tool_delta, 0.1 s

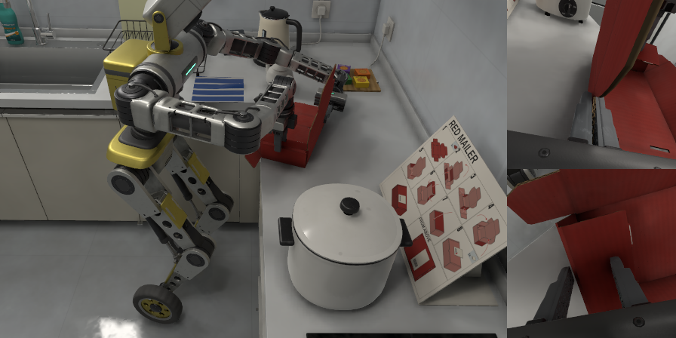R 106 820 1109, 3 100 7, 37 -7 93, 45. L 269 841 1286, -34 26 -90, -94 -6 34, 2. Base. Camera 896, 1 64 77, 100 -2 0

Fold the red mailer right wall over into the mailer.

R499488485495500500511 L494502502499499498498 B500500500
